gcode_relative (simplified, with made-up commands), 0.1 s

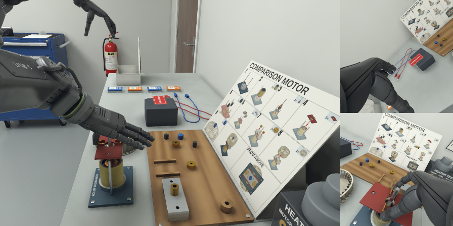R 445 -71 982, 2 35 -94, 100 -5 0, 81, tips 16 2 105, 18 63 106, 4 129 86, -15 121 82, -32 105 69. L 384 420 1169, 0 0 -100, -100 0 0, 81, tips 13 10 103, 18 -89 104, 3 -90 105, -11 -90 102, -24 -88 86. Base. Camera 487 -562 1266, 16 90 -40, 99 -16 4

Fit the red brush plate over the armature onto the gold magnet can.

T1 G91 G1 X0.2 Y-0.4 Z-6.8 A-0.5 B-0.5 C0.5 S66.7
